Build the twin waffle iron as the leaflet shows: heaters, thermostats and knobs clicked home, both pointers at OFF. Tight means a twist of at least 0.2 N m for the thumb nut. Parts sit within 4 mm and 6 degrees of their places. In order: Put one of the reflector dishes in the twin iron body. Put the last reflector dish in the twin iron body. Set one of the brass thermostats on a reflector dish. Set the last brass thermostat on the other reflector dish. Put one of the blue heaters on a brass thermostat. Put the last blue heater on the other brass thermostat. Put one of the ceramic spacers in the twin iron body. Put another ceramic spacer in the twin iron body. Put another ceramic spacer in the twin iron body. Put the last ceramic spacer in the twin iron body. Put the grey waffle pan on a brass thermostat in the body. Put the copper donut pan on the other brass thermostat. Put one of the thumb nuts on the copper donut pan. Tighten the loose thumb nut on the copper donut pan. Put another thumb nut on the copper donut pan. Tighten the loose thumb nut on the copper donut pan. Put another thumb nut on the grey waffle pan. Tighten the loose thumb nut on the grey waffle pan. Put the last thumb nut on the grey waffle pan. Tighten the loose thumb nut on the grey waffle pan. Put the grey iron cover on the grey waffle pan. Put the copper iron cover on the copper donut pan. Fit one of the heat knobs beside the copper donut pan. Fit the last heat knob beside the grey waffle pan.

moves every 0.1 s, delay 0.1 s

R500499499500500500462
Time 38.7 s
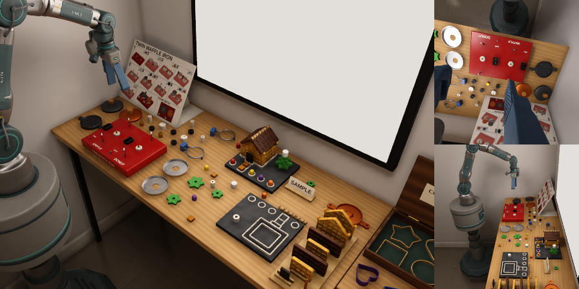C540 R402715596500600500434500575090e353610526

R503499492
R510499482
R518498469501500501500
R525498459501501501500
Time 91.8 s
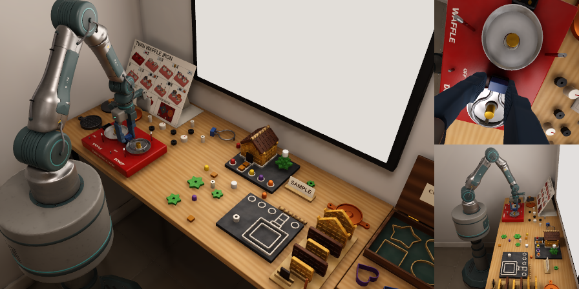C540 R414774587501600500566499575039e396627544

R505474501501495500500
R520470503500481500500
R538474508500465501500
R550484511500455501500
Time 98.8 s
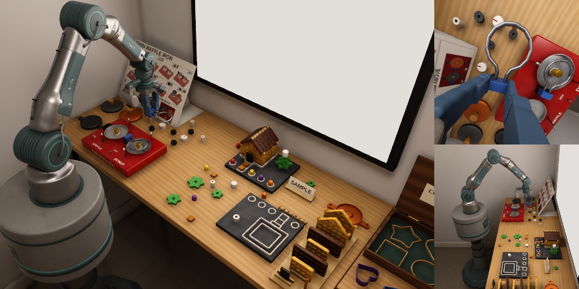C540 R426759606500600500441500419030e397627545

R442498498500504501500
R442499498500504501500
R442499497500504500500
R444502498500503501500
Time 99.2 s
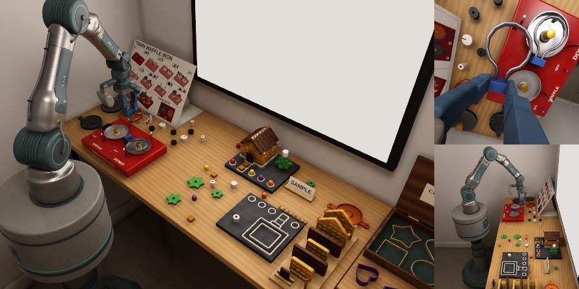C540 R402759606500600500436499423030e385624544

R448507498500503501500
R459515498
R472520499500502501500
R485520499
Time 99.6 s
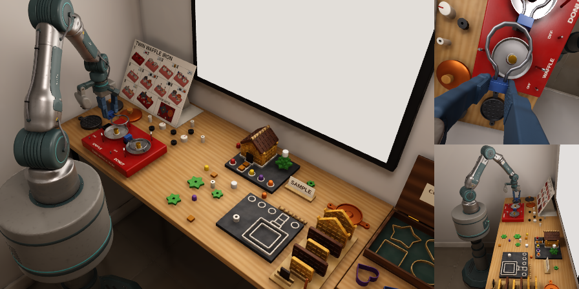C540 R383764606499600499434499425030e377626548

R494516499
R499509498500500500500
hold
hold
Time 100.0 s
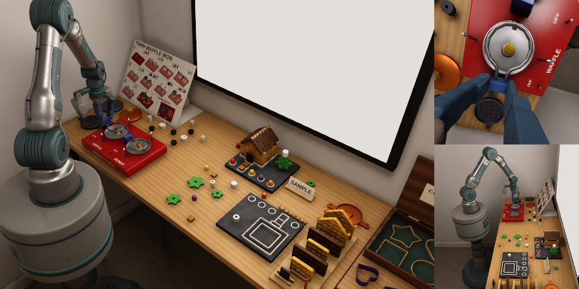C540 R381770606499600499433498426030e377629551

hold
hold
hold
R501498498
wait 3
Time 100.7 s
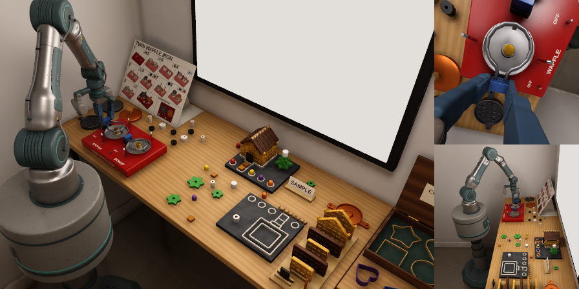C540 R381770606499600499433499426030e377628551

R500501499
R499503499500501500500
R499504499
R499503499
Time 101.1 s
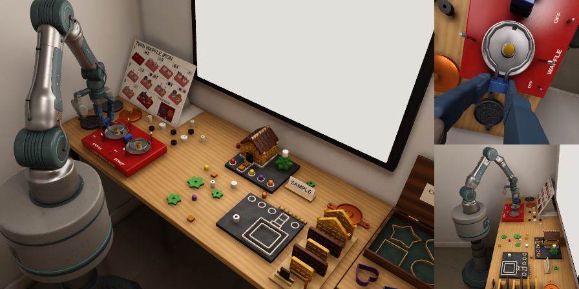C540 R381771606499600499432498427030e377629552

R500503499
R500503499
R500503499
R500503499
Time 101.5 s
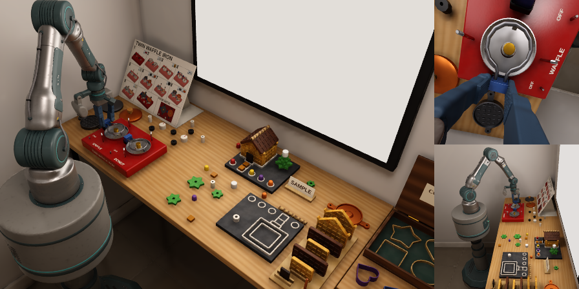C540 R381773606499600499432498426030e377630553

R500502499
hold
hold
hold
R500502498
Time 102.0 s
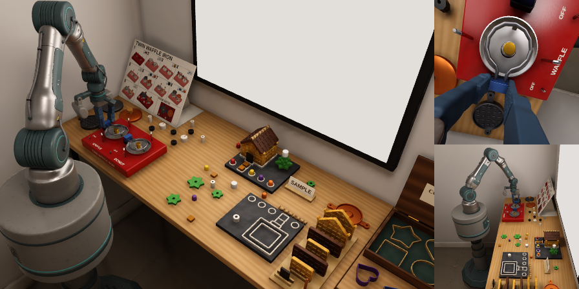C540 R381774606499600499432498427030e377631553

R500505498
R501508499
R501510499
R500514499
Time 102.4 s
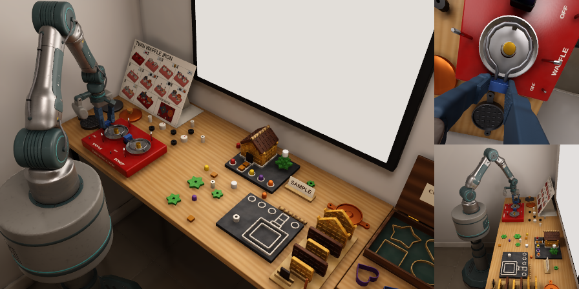C540 R380775606499600500432499426030e377632554

R501516498
hold
hold
R501512498
R500508498
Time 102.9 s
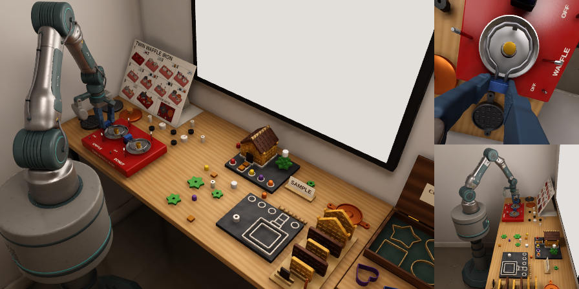C540 R380775606500600501432500426030e377632554

R501504498
R501501498
R501500498
hold
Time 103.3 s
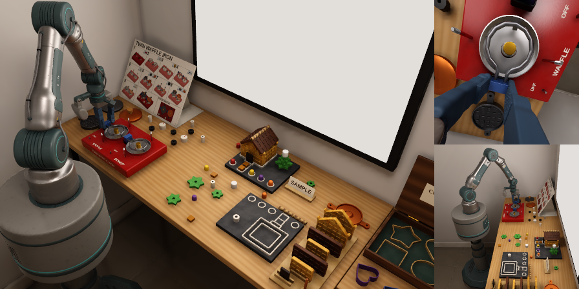C540 R380775606500600500433500426030e377631554

hold
R501498498
R501497499
hold
R501496499
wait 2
R501497499499501501510
R501497499499501501508
hold
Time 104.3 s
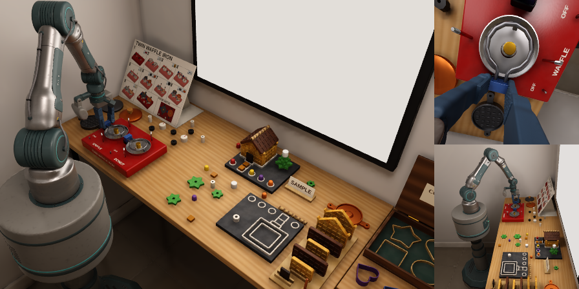C540 R380775606500600500432500426031e377631554

R501497499
hold
hold
hold
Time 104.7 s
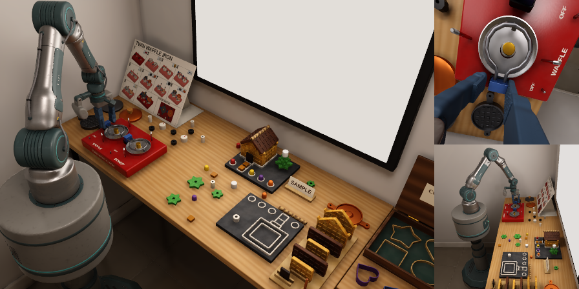C540 R381775606499600499432498427038e377631554

hold
R500497499
R499495498
R500484499
R503475501500504500500
R519475513500514499500
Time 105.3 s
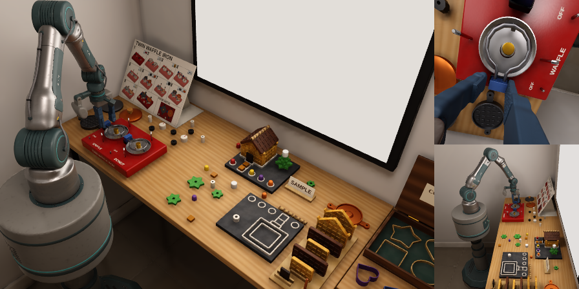C540 R381771606499600499432498427038e377629551

R537483527500526499486
R548492535500536499500
R549497536500541499500
R548498536501544499500
